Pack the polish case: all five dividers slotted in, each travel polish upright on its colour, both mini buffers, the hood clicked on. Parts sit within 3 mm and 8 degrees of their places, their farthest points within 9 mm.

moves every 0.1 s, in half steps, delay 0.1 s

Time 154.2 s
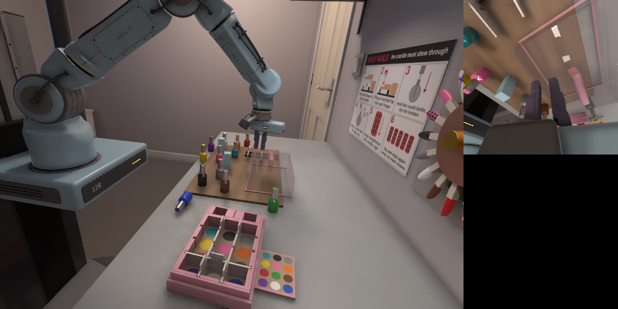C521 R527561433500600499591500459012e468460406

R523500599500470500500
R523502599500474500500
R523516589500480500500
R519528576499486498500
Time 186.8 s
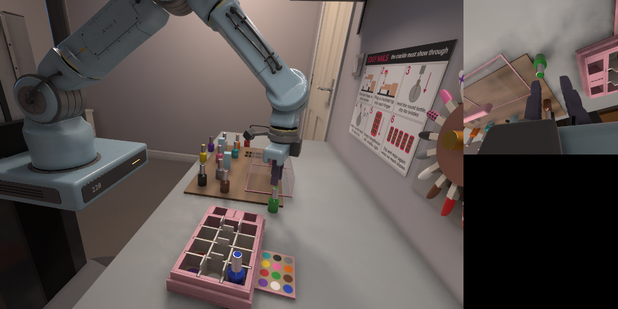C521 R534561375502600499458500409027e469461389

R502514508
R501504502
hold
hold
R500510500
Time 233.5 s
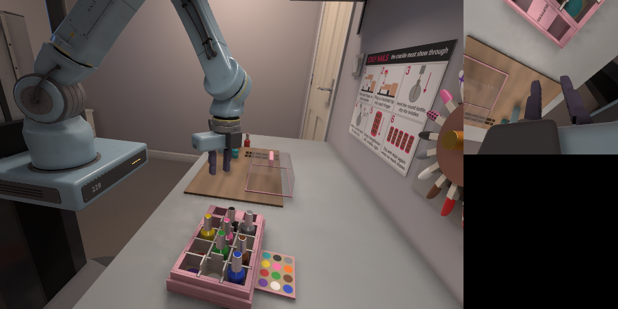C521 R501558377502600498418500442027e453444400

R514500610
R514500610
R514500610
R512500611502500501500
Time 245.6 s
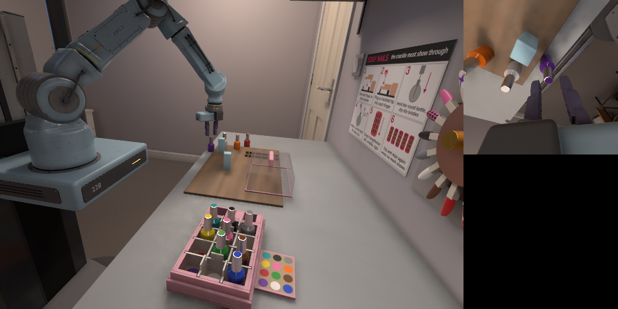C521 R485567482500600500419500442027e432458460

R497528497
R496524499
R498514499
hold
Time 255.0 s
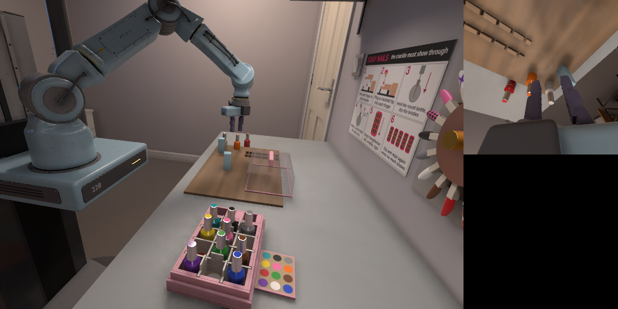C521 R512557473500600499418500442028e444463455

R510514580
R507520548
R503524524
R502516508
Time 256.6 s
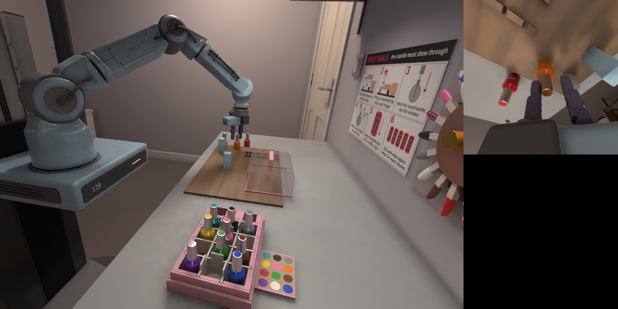C521 R513570487500600500418500442028e447477464

R500498500501500502473
hold
R502500499500500500500
hold
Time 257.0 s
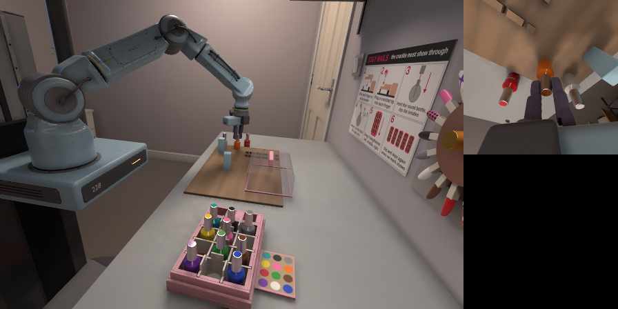C521 R513570487500600500418500442015e447477464

hold
hold
R499488498
R500472494
R501452473
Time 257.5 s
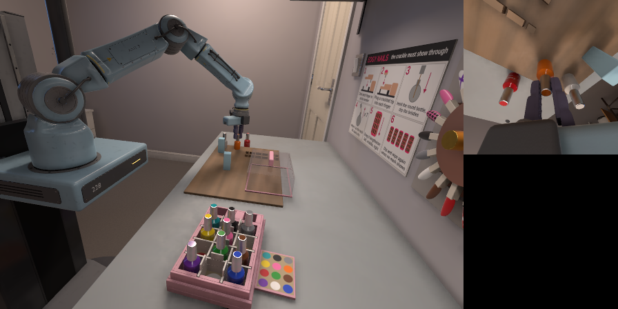C521 R513569487500600500418500442014e447476464

R500442448
R500444423
R499452407
R501462400
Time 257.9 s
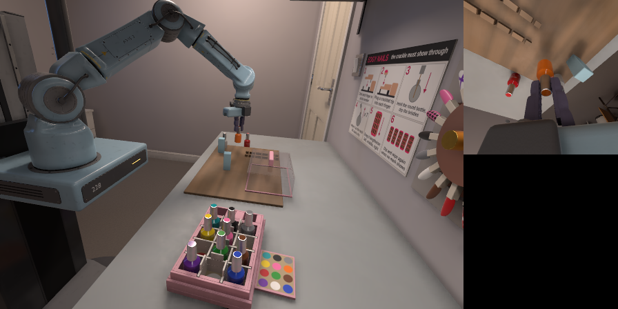C521 R513558477500600500418500442014e445466457

R502468396e497456453
R500474394
R500478396
R502482394
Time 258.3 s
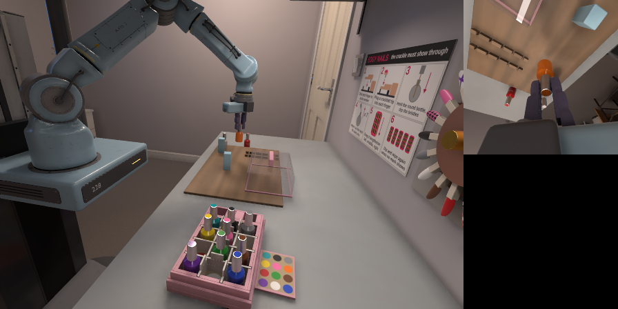C521 R513551454500600500419500442014e445456447

R502486394
R502488394
R500492394
R500494394
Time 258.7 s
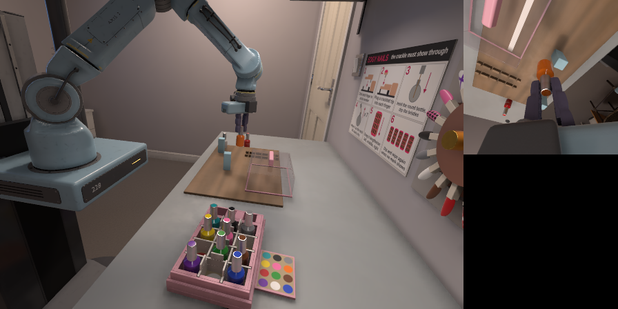C521 R513548431500600500419500442014e447449434

R502496394
R501496392
R501498392
R500500394
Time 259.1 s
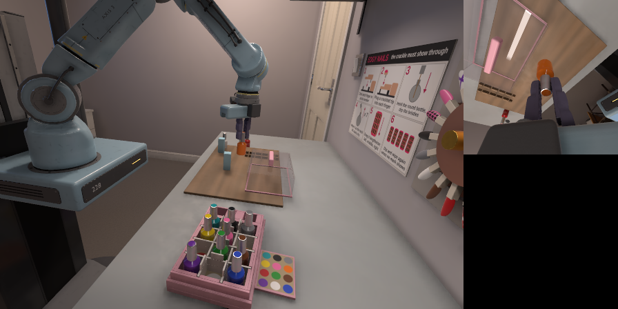C521 R513547407500600500419500442014e450446422

R502500394e517502450
R502500394e517504450
R502500394e518504445
R502500394e519506443
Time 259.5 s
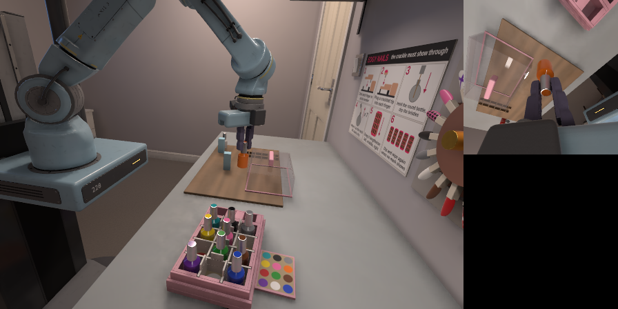C521 R513547384500600500419500442014e454447410

R502500394499500498500e519510443
R501500392
R500500394
R500502396
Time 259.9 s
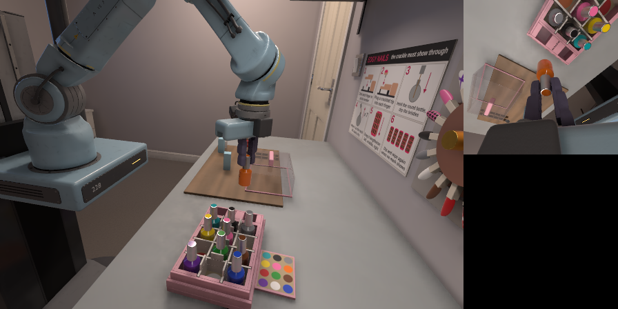C521 R514547360501600500419501442014e458449397

R502506402
R501524421
R500544442
R501546466500500500500
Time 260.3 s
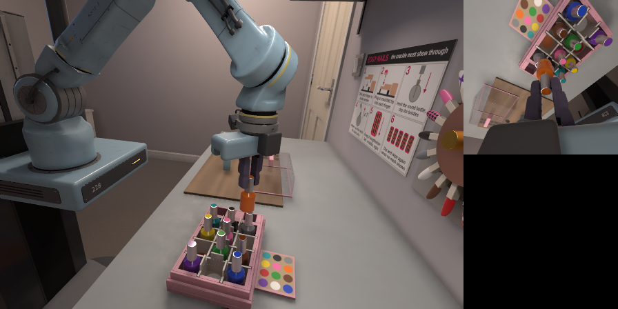C521 R514549339501600500419501442014e462453385

R500534485
R499516498
hold
hold
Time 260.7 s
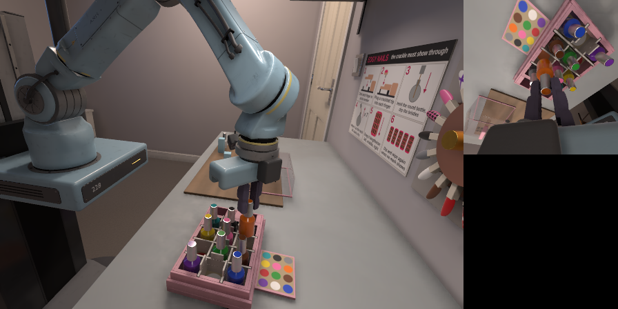C521 R514557335501600500419501442014e465458380

R499514502
R499530502502500499500
R499544502
R498550501
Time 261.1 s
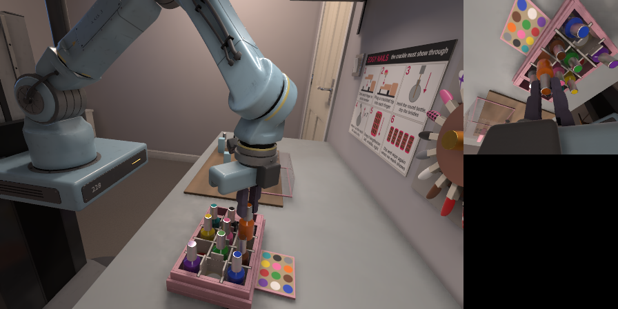C521 R514560335501600500419501442014e466459380

R501542502
R500528500500500500510
R499512498500500500509
hold
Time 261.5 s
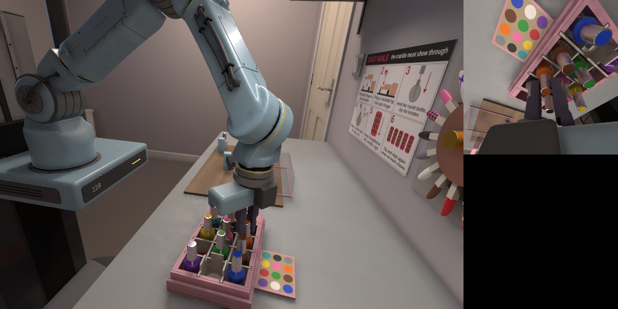C521 R514568335502600500419502442016e469463378

R500500500
hold
hold
R503488503
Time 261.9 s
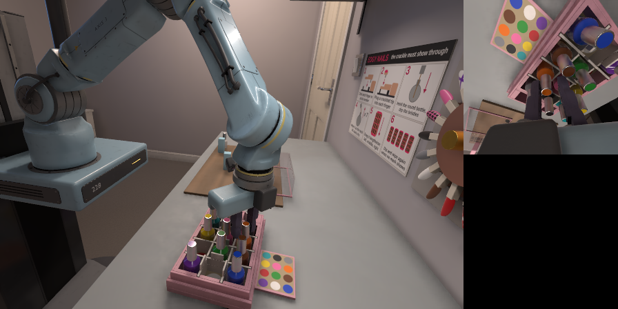C521 R514569335501600500419501442023e470464378

R504472505
R502454516
R498446530
R496460559
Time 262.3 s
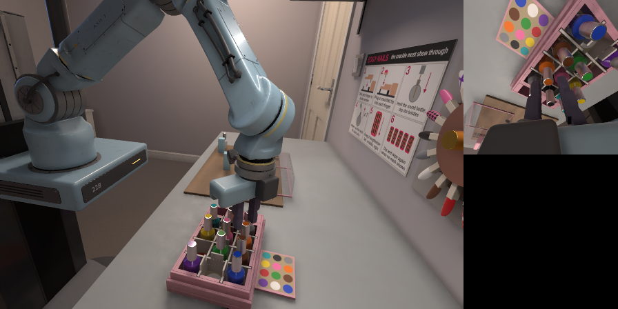C521 R514563337501600501419501442023e467460380

R492478585500502500504e483470565
R490492600
R488498607
R488500605
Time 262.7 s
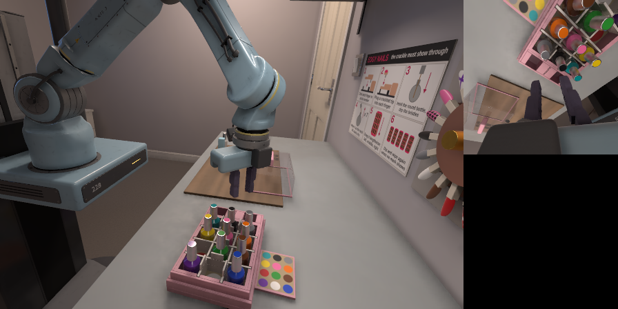C521 R513557354502600500418502443027e463454392

R491500608
R491500608
R490500607
R488500607
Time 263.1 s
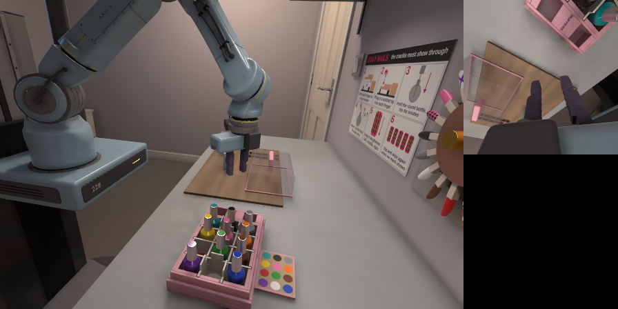C521 R510557377502600500418502443027e459450406

R489500609
R491500608498500501500
R490500607
R489500609
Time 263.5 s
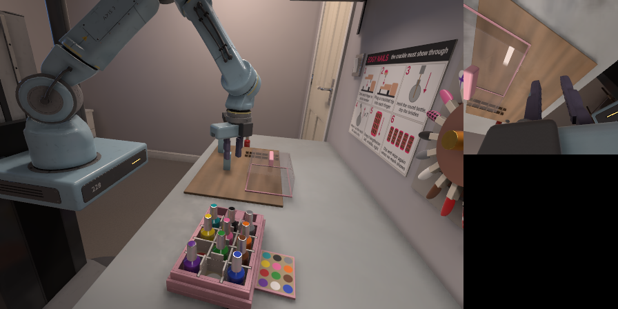C521 R508557401501600500418501443027e453448420

R490500607
R490500607
R489500609e473512561
R490500607e473516561
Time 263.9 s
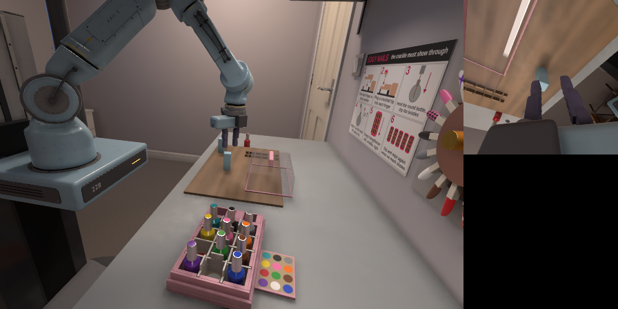C521 R506557425501600500418501443027e447449433

R491500608
R490500607
R490500607
R491502608
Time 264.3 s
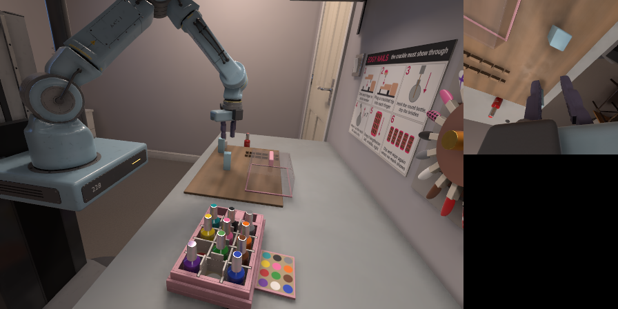C521 R503557449501600500418501443027e441453446

R489502609501498502500
R489500609
R490502607500500500500
R491506596
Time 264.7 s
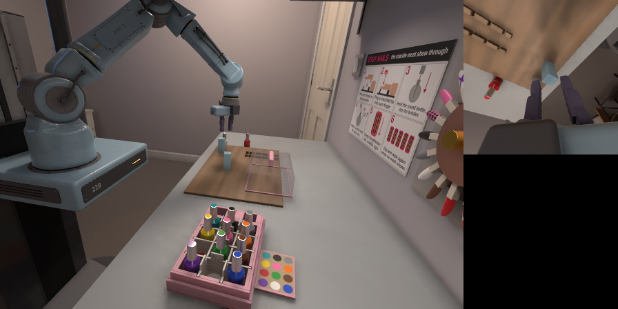C521 R501557472500600500419500442027e437458457

R492512577
R495520549
R498526523
R500518508
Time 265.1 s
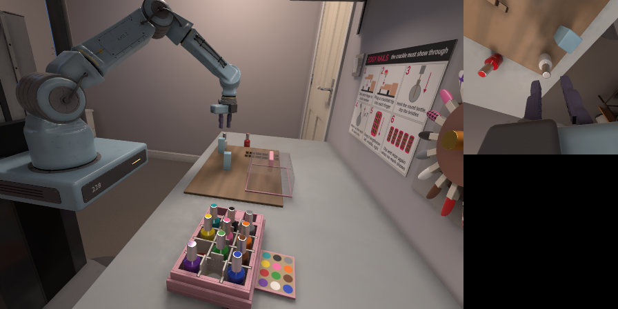C521 R499560489500600499418500442027e435465465

R500506500
hold
hold
R500510500
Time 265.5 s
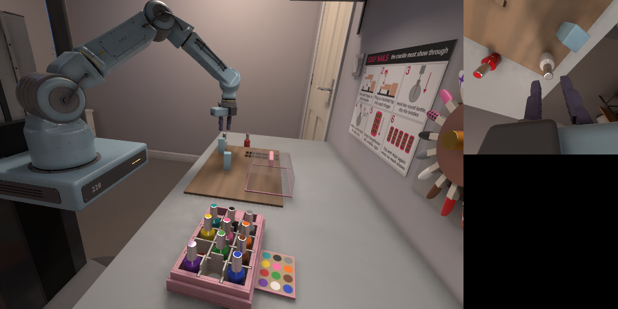C521 R499562490500600500418500442027e435467466

R500518500
R498526499
R495528497
R497526497
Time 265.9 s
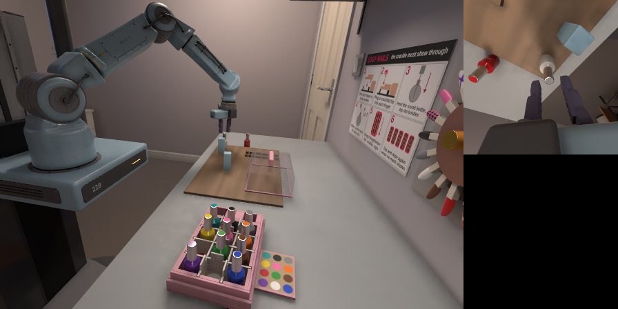C521 R499566490500600500418500442027e436468467

R497522497
R499512498
R500504500
R500500500
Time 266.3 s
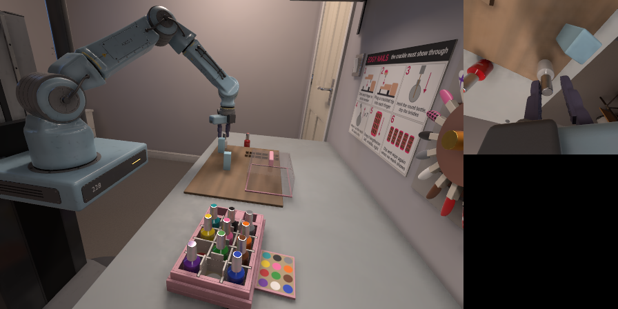C521 R498570490500600500418500442027e437470467

R500500500500500500473
hold
hold
hold
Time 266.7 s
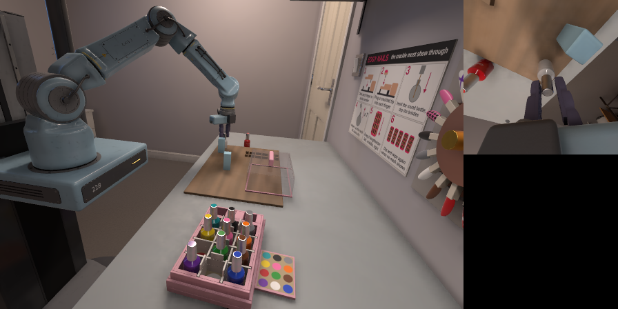C521 R498570490500600500418500442015e437470467

hold
hold
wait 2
R500486500
R499468498
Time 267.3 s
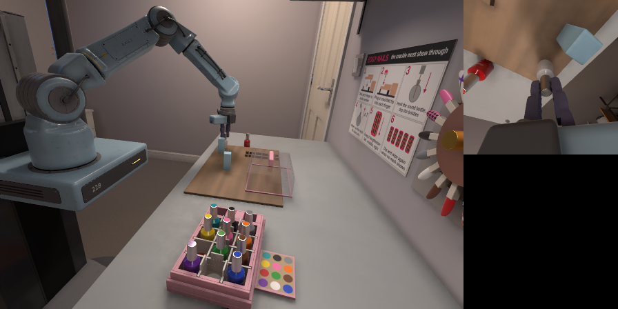C521 R498570490500600500418500442014e437470467

R500442492
R501422481e477454477
R499414461e476444467
R500422440e482442457
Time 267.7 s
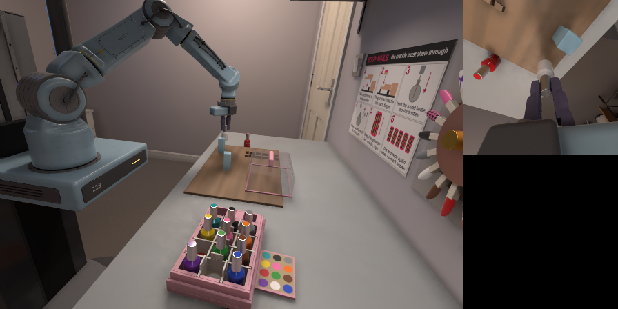C521 R499559488500600500418500442014e434463464

R500450419
R501478406
R503494398
R502498394
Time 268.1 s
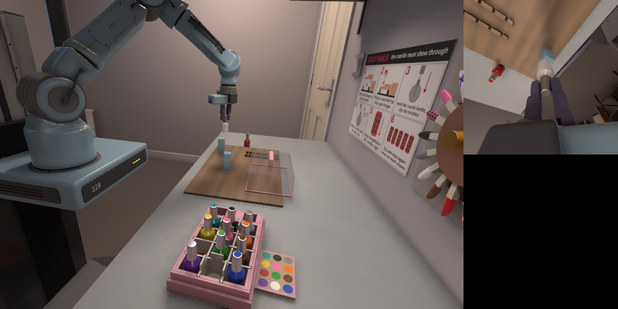C521 R498547471500600500418500442014e432452454

R501500390
R501500390500500500500
R501500392
R501500392
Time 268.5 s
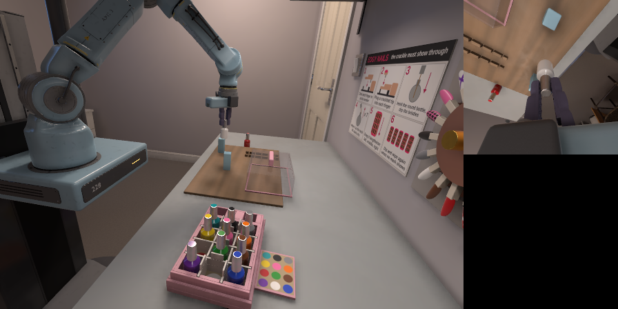C521 R499547447500600500418501442014e435446442

R501498392
R503498391e516488452
R503500391e518492453
R502500394e519492449
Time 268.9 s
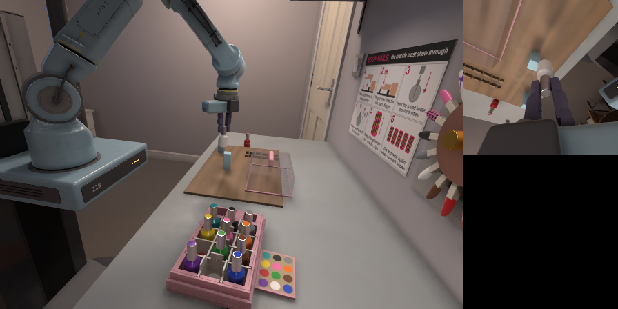C521 R499547423501600500418501442014e438442431

R501498392e520494447
R501500390e522496446
R501500392e522500446
R501500392
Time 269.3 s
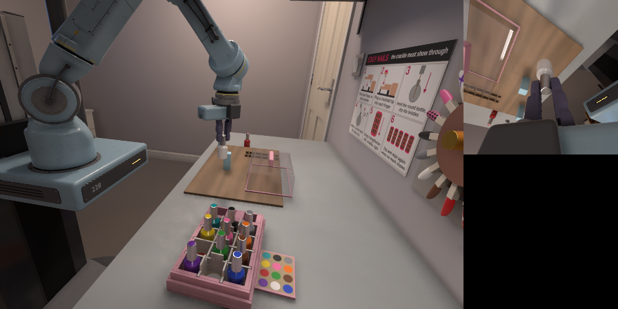C521 R499547399501600500418501442014e443440419

R501500392500500500500
R503500391
R503500391
R501500392
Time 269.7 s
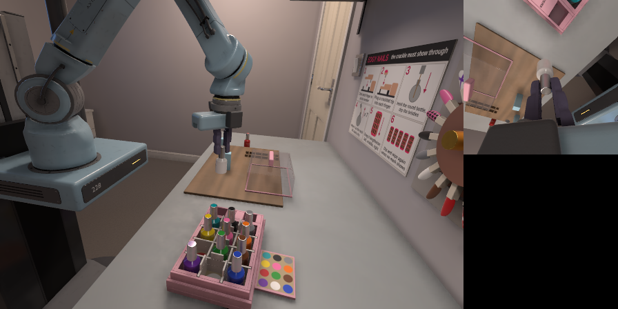C521 R500547376501600500419501442014e448441406

R502500394
R501500392
R501500390
R501500392
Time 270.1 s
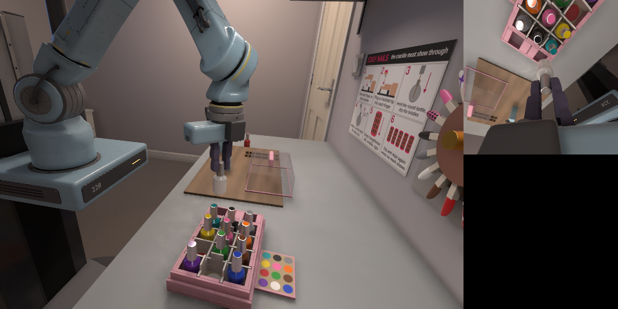C521 R500547352501600500419500442014e453444393

R502500394e523526440
R503504398e523530442
R501522415
R499540438
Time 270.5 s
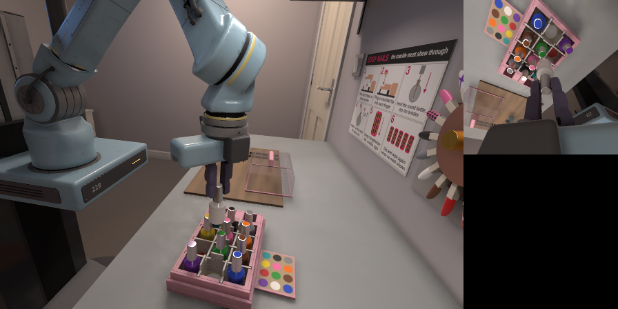C521 R500547328501600500419500442014e457449379

R501542466
R500532485
R499518496
R500506500
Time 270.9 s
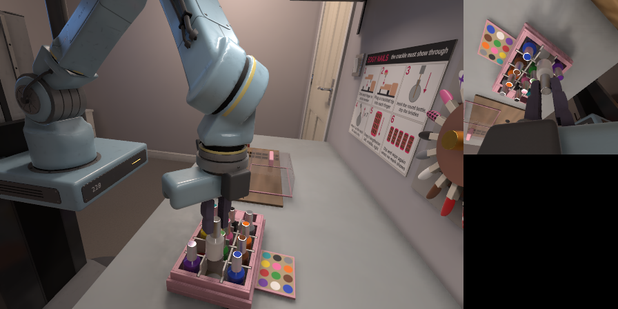C521 R500556319501600500418500442014e461456372

hold
hold
R501512502
R501528502498500501500
